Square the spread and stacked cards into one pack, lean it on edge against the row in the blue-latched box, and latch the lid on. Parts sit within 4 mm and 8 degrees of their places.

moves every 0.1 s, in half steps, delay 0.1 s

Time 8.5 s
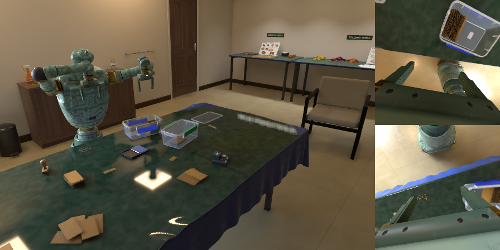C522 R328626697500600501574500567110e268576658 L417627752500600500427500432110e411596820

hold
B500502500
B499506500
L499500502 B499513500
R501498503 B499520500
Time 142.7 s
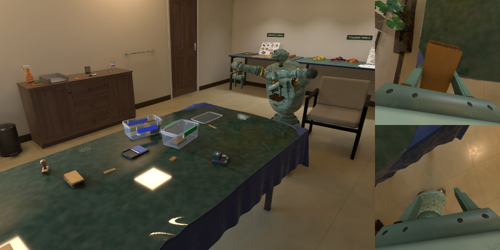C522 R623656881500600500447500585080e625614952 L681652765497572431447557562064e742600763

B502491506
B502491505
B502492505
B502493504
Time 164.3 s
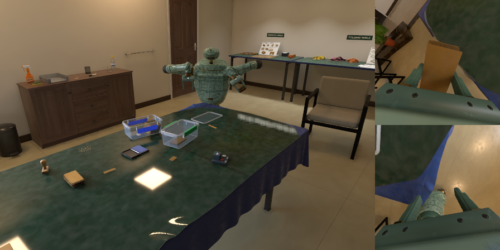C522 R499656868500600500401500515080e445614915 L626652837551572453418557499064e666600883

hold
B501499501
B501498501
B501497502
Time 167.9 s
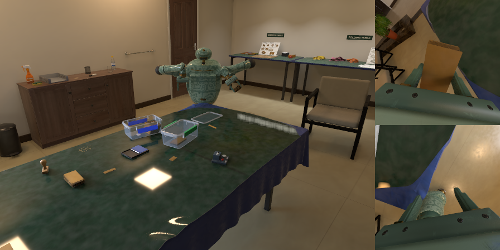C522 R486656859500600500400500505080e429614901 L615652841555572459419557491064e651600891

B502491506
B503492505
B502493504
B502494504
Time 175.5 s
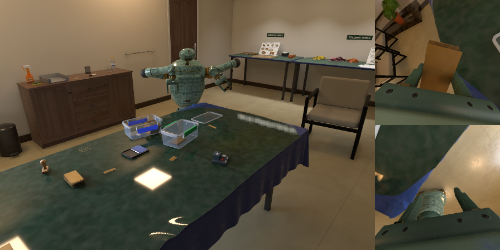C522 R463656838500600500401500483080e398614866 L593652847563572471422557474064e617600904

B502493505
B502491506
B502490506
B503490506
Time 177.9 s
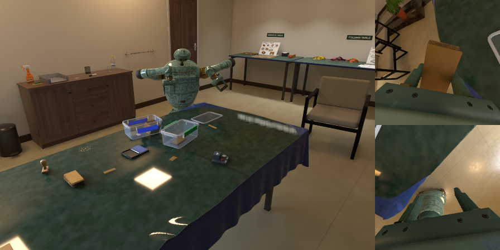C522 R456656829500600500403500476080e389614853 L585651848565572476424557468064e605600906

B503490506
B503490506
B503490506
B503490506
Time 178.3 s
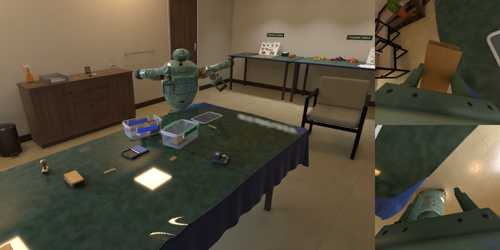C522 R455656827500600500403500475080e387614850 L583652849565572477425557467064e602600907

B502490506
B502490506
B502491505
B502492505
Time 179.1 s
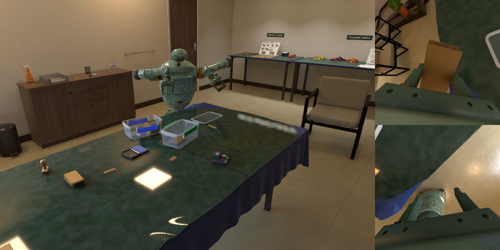C522 R453656824500600500404500472080e384614844 L580652849566572479426557465064e597600907

hold
B500499501
B501497502
B501496502
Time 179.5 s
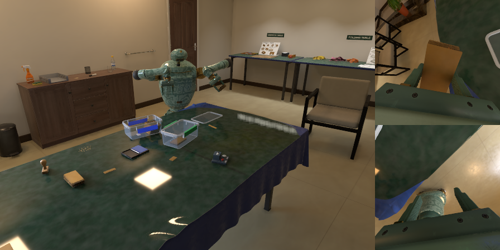C522 R452656824500600500404500472080e384614843 L580652849566572479426557465064e597600908

B501495503
B502494504
B502492505
B502491505
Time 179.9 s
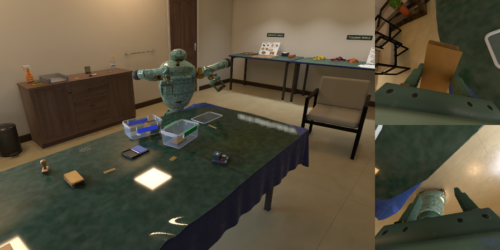C522 R452656822500600500404500471080e383614842 L579652849566572480426557464064e596600908

B502491506
B503490506
B503490506
B503490506
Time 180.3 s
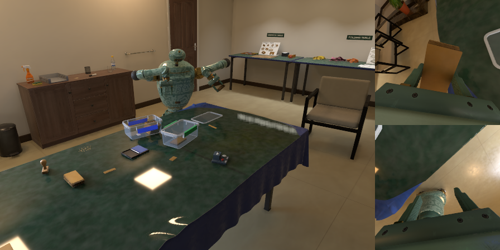C522 R450656820500600500405500469080e381614839 L577652849567572481427557463064e593600908

B503490506
B502490506
B502491506
B502492505
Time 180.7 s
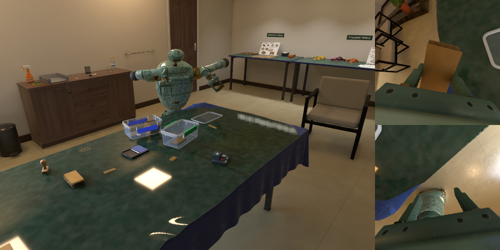C522 R449656818500600500405500467080e380614835 L575652849567572482428557462064e590600908

B502493504
B502494503
B501495503
B501496502
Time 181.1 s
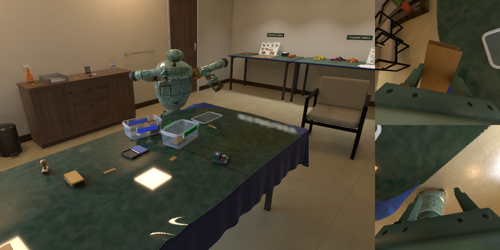C522 R448656816500600500406500466080e378614833 L574652849567572483428557461064e588600908

hold
hold
hold
B500499501
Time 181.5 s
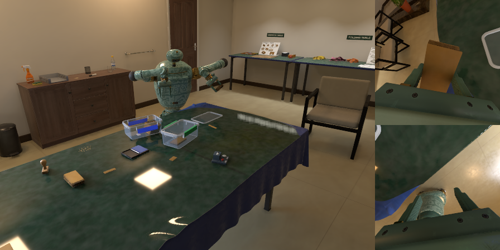C522 R447656816500600500406500466080e378614832 L573652849567572483428557461064e587600908

B500498501
B500498502
B501498502
B501497502
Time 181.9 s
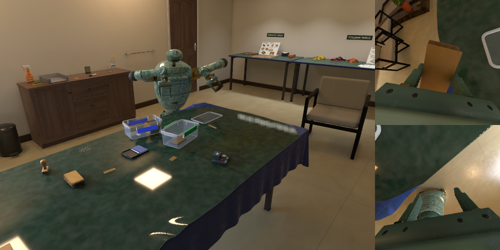C522 R447656816500600500406500466080e378614831 L573652849567572483428557460064e586600909

B501496502
B501495502
B501495503
B501495503
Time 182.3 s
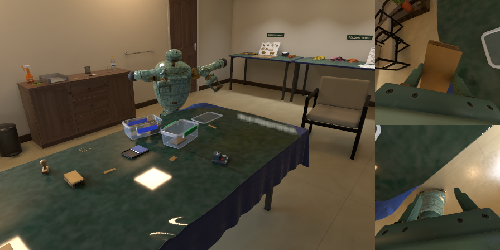C522 R447656815500600500406500465080e377614830 L572652849567572484429557460064e585600909

B502495503
B502494504
B502493504
B502492505
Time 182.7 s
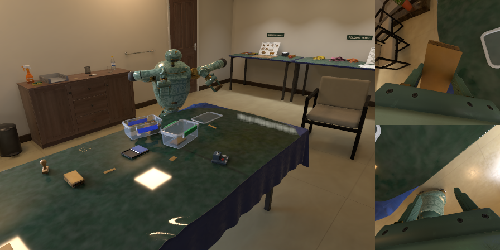C522 R446656813500600500407500464080e376614828 L571652849567572484429557459064e584600909

B502492505
B502492505
B502492505
B502491506
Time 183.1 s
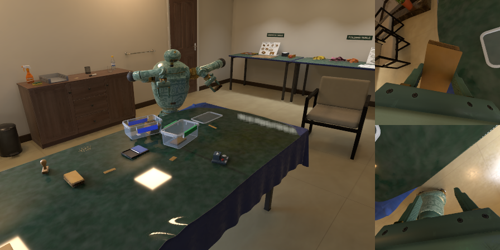C522 R445656812500600500407500463080e375614825 L570652849568572485430557458064e581600909

B503490506
B503490506
B503489506
B503489506
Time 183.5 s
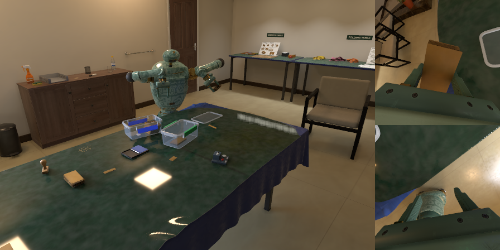C522 R444656809500600500408500461080e374614822 L568652849568572487430557457064e579600909

B503489507
B503488507
B503488507
B503487508
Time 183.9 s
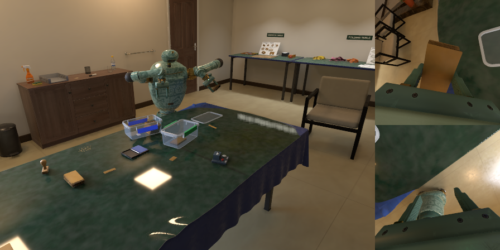C522 R442656807500600500409500459080e372614818 L566652848568572488431557455064e575600909

B503487508
B503487508
B504486508
B504486508
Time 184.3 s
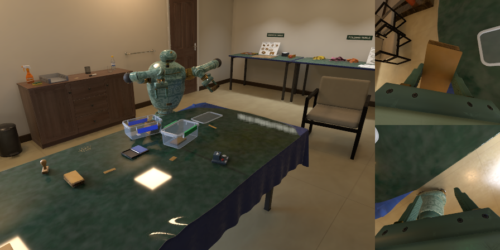C522 R441656804500600500410500457080e370614813 L563652848568572489432557454064e571600909

B504486509
B504486509
B504485509
B504485509
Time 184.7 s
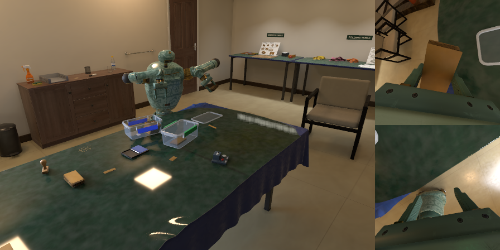C522 R439656800500600500411500455080e369614808 L560652848569572491434557452064e567600909

B504484509
B504484510
B504484510
B504484510
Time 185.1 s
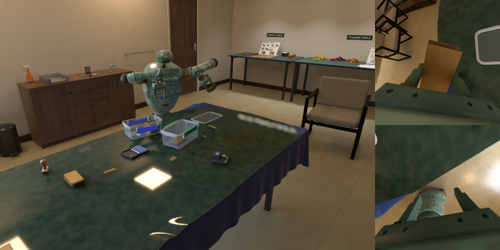C522 R437656796500600500412500452080e366614801 L557652847569572493435557450064e561600908

B504483510
B505483510
B505483510
B504483510
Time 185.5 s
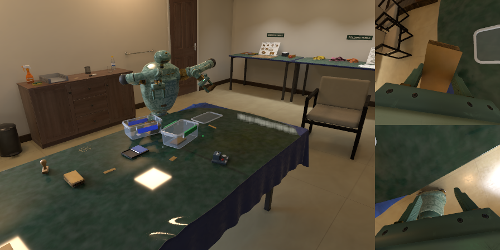C522 R436656792500600500413500450080e365614796 L554651847569572495436557448064e557600908

B504483510
B505483510
B505482511
B505482511
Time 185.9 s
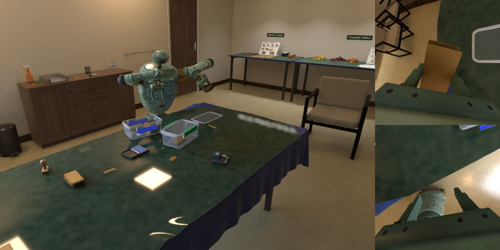C522 R434656788500600500415500447080e363614790 L551652846569572497438557447064e552600907

B505483511
B505483511
B504482511
B504482510
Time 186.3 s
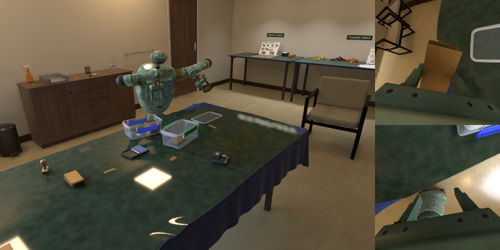C522 R433656783500600500417500444080e362614783 L548652845569572499440557444064e547600907

B505482510
B505482511
B505482511
B505482511
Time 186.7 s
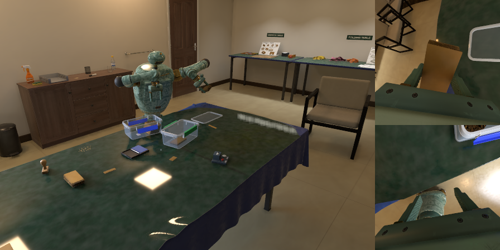C522 R432656779500600500419500442080e361614776 L544652844569572502442557443064e542600905

B505482511
B504482511
B504482511
B505482511
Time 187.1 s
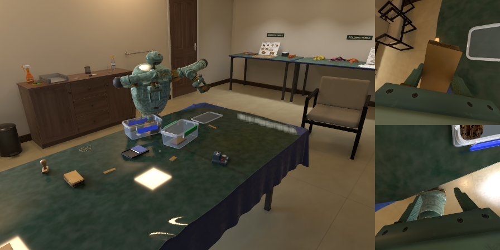C522 R430656774500600500421500439080e359614769 L541652843569572504443557441064e536600904

B505483510
B505483510
B504483510
B504482511
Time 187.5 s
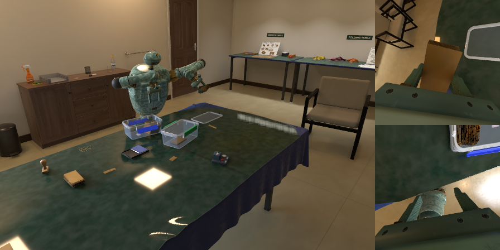C522 R429656770500600500422500437080e359614762 L538652842569572506445557439064e531600903

B505483510
B505483510
B504484510
B504484510
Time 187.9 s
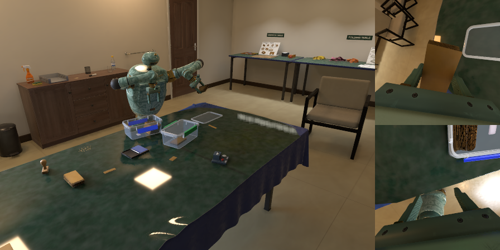C522 R429656765500600500424500435080e358614756 L535652841569572508447557437064e526600901

B504484510
B504484510
B504484509
B505484509
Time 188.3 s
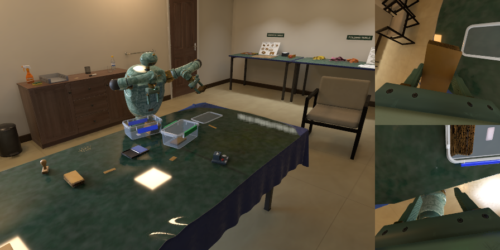C522 R428656761500600500426500432080e358614749 L532652840569572510449557436064e521600900

B504485509
B504485509
B504485509
B504485509
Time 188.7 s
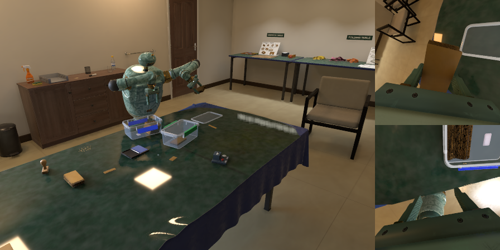C522 R427656757500600500428500431080e357615743 L529652838568572512451557435064e517600898

B504486508
B504487508
B503487508
B503487508
